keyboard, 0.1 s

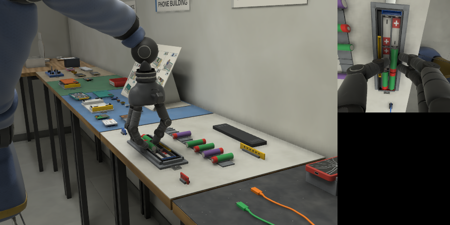R -70 358 1047, 0 100 0, -89 0 -45, 19, tips 0 -21 176, 15 21 178, -15 20 178. Base. Camera 402, -1 25 97, 100 3 0

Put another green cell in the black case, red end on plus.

> d3 r6 w1 z2
